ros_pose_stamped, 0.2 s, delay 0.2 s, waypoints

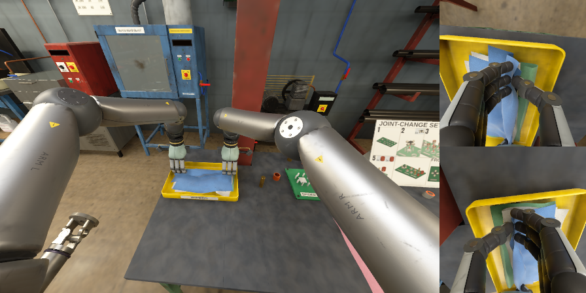R 635 13 34, -12 0 -99, -99 -3 12, 0, tips 0 -8 143, 23 6 146, 0 10 146, -23 8 146. L 623 247 33, -12 -1 -99, 99 3 -12, 0, tips 0 7 143, 23 -8 147, 0 -10 146, -23 -8 146. Base. Head 6 37. Camera 143 10 559, 79 8 -61, 10 -100 0
right_pose: {position: {x: 0.6349, y: 0.0131, z: 0.0339}, orientation: {x: 0.715, y: -0.697, z: -0.042, w: 0.041}}
right_gripper: {position: 0.0000}
right_thumb: {thumb_x: 0.0000, thumb_y: -0.0078, thumb_z: 0.1434}
right_index: {index_x: 0.0230, index_y: 0.0059, index_z: 0.1461}
right_middle: {middle_x: 0.0000, middle_y: 0.0099, middle_z: 0.1459}
right_ring: {ring_x: -0.0230, ring_y: 0.0077, ring_z: 0.1463}
left_pose: {position: {x: 0.6235, y: 0.2467, z: 0.0335}, orientation: {x: -0.696, y: -0.715, z: 0.043, w: 0.040}}
left_gripper: {position: 0.0000}
left_thumb: {thumb_x: 0.0000, thumb_y: 0.0070, thumb_z: 0.1427}
left_index: {index_x: 0.0230, index_y: -0.0083, index_z: 0.1466}
left_middle: {middle_x: 0.0000, middle_y: -0.0101, middle_z: 0.1459}
left_ring: {ring_x: -0.0230, ring_y: -0.0080, ring_z: 0.1465}
base: {forward: 0.0000, left: 0.0000, turn_left: 0.000}
head: {pan: 0.098, tilt: 0.650}

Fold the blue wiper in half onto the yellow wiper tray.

right_pose: {position: {x: 0.6351, y: 0.0127, z: 0.0343}, orientation: {x: 0.715, y: -0.697, z: -0.041, w: 0.041}}
right_thumb: {thumb_x: 0.0000, thumb_y: -0.0006, thumb_z: 0.1399}
right_index: {index_x: 0.0230, index_y: 0.0050, index_z: 0.1468}
right_middle: {middle_x: 0.0000, middle_y: 0.0018, middle_z: 0.1427}
right_ring: {ring_x: -0.0230, ring_y: 0.0068, ring_z: 0.1463}
left_pose: {position: {x: 0.6241, y: 0.2454, z: 0.0324}, orientation: {x: -0.696, y: -0.716, z: 0.039, w: 0.038}}
left_thumb: {thumb_x: 0.0000, thumb_y: 0.0012, thumb_z: 0.1400}
left_index: {index_x: 0.0230, index_y: -0.0084, index_z: 0.1462}
left_middle: {middle_x: 0.0000, middle_y: -0.0024, middle_z: 0.1427}
left_ring: {ring_x: -0.0230, ring_y: -0.0077, ring_z: 0.1463}
base: {forward: 0.0001, left: -0.0002, turn_left: 0.000}
head: {pan: 0.096, tilt: 0.656}
